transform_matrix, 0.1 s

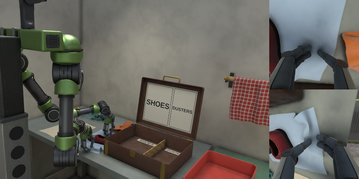R 386 -54 800, 29 0 -96, -96 1 -29, 12, tips 0 -15 145, 12 14 146, -12 14 146. L 636 -1 797, 1 0 -100, 100 0 1, 14, tips 0 17 146, 12 -15 147, -12 -14 147. Base. Camera -603 -1075 1532, 80 56 -23, 58 -81 5
right matrix: -0.005 -0.958 0.288 0.386 -1.000 0.005 0.000 -0.054 -0.001 -0.288 -0.958 0.800; gripper: 0.012; thumb: 0.000 -0.015 0.145; index: 0.012 0.014 0.146; middle: -0.012 0.014 0.146
left matrix: -0.002 1.000 0.005 0.636 1.000 0.002 -0.003 -0.001 -0.003 0.005 -1.000 0.797; gripper: 0.014; thumb: 0.000 0.017 0.146; index: 0.012 -0.015 0.147; middle: -0.012 -0.014 0.147
base: 0.000 0.000 0.000

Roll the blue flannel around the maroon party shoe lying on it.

right matrix: -0.005 -0.958 0.287 0.379 -1.000 0.005 -0.002 -0.054 0.000 -0.287 -0.958 0.797; gripper: 0.018; index: 0.012 0.020 0.149; middle: -0.012 0.020 0.149
left matrix: -0.001 1.000 0.004 0.636 1.000 0.001 -0.003 -0.001 -0.003 0.004 -1.000 0.794; gripper: 0.015
